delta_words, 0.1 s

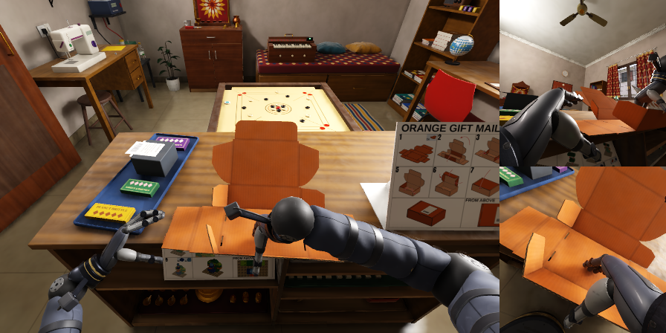R 18 522 301, -23 95 -22, 5 23 97, 96, tips 15 -12 123, 22 106 124, 4 104 126, -12 107 122, -28 104 102. L -239 527 340, 92 27 29, -1 76 -65, 96, tips 15 12 123, 21 -104 125, 4 -106 126, -12 -107 122, -27 -102 103. Base. Head 0 40. Camera 556, 0 64 77, 100 0 0

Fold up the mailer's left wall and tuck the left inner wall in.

R right 1 down 10 away 1 tipnear 2 close 1t500500500i501500500m499512498r499504499l500500500 L right 7 away 23 ccw 3 tipleft 1 close 1t500500501i500498500m500500500r500500500l500498499 B500500500
